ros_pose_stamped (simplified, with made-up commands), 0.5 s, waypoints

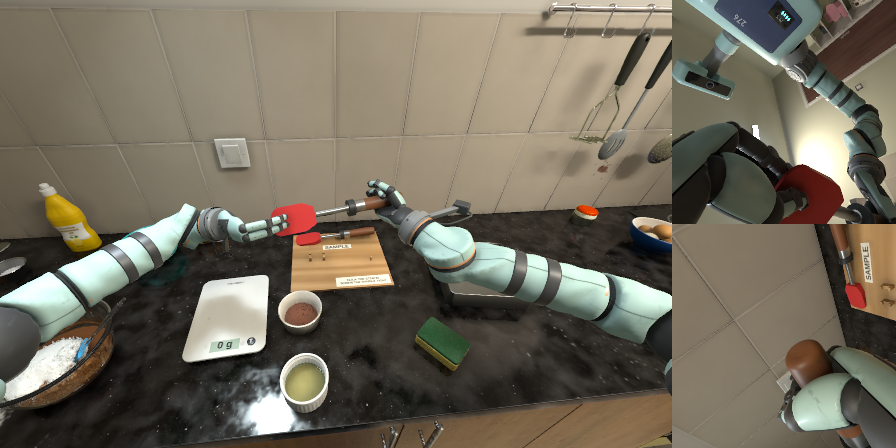R 573 -129 332, 56 43 71, 64 32 -70, 0, tips 10 53 91, 18 34 60, 4 31 58. L 505 47 284, 22 -98 5, 89 18 -41, 0, tips 14 -30 104, 18 -43 104, 4 -41 105. Base. Head -6 33. Camera 109 -9 565, 80 -8 -59, -10 -100 0
right_pose: {position: {x: 0.5730, y: -0.1293, z: 0.3319}, orientation: {x: -0.353, y: 0.143, z: -0.467, w: 0.798}}
right_gripper: {position: 0.0000}
right_thumb: {thumb_x: 0.0097, thumb_y: 0.0529, thumb_z: 0.0906}
right_index: {index_x: 0.0179, index_y: 0.0338, index_z: 0.0603}
right_middle: {middle_x: 0.0041, middle_y: 0.0313, middle_z: 0.0583}
left_pose: {position: {x: 0.5046, y: 0.0475, z: 0.2844}, orientation: {x: 0.309, y: 0.617, z: -0.562, w: 0.457}}
left_gripper: {position: 0.0000}
left_thumb: {thumb_x: 0.0140, thumb_y: -0.0302, thumb_z: 0.1035}
left_index: {index_x: 0.0176, index_y: -0.0426, index_z: 0.1044}
left_middle: {middle_x: 0.0038, middle_y: -0.0412, middle_z: 0.1049}
base: {forward: 0.0000, left: 0.0000, turn_left: 0.000}
head: {pan: -0.098, tilt: 0.581}

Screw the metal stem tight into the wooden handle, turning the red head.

right_pose: {position: {x: 0.5718, y: -0.1282, z: 0.3326}, orientation: {x: -0.351, y: 0.147, z: -0.464, w: 0.800}}
right_thumb: {thumb_x: 0.0128, thumb_y: 0.0750, thumb_z: 0.0709}
right_index: {index_x: 0.0168, index_y: 0.0326, index_z: 0.0550}
right_middle: {middle_x: 0.0039, middle_y: 0.0315, middle_z: 0.0558}
left_pose: {position: {x: 0.5052, y: 0.0470, z: 0.2863}, orientation: {x: 0.467, y: 0.512, z: -0.419, w: 0.588}}
left_thumb: {thumb_x: 0.0171, thumb_y: -0.0661, thumb_z: 0.0806}
left_index: {index_x: 0.0152, index_y: -0.0185, index_z: 0.0892}
left_middle: {middle_x: 0.0047, middle_y: -0.0267, middle_z: 0.0957}
base: {forward: 0.0000, left: 0.0001, turn_left: 0.000}
head: {pan: -0.097, tilt: 0.580}
